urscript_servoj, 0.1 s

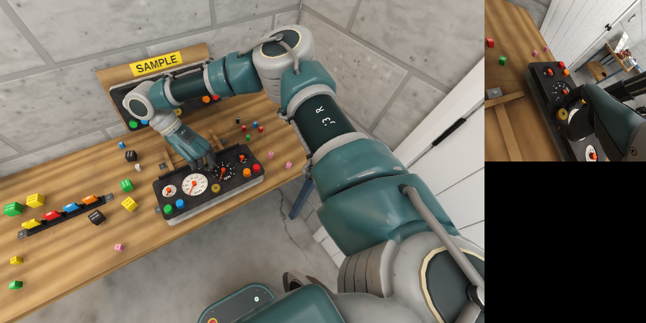R joints 92 17 -113 77 111 -103 -160, 493 -76 67, -1 1 -100, -80 -61 0, 29, tips 15 25 124, 24 69 125, 6 69 125, -10 40 66, -21 39 59. Torso joints 725. Base. Camera 120 -32 585, 51 -24 -82, -43 -90 0
servoj([1.6058, 0.2918, -1.9759, 1.3372, 1.9321, -1.8000, -2.7998])
rq_move(179)
set_thumb([0.015, 0.025, 0.124])
set_index([0.024, 0.069, 0.125])
set_middle([0.006, 0.069, 0.125])
set_ring([-0.010, 0.040, 0.066])
set_little([-0.021, 0.039, 0.059])
set_torso([0.725])
set_base([0.000, 0.000, 0.0000])

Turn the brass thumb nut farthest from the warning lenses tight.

servoj([1.6109, 0.2780, -1.9859, 1.3602, 1.8775, -1.8118, -2.8705])
set_middle([0.006, 0.069, 0.126])
set_little([-0.022, 0.039, 0.058])
set_base([0.000, 0.000, 0.0002])
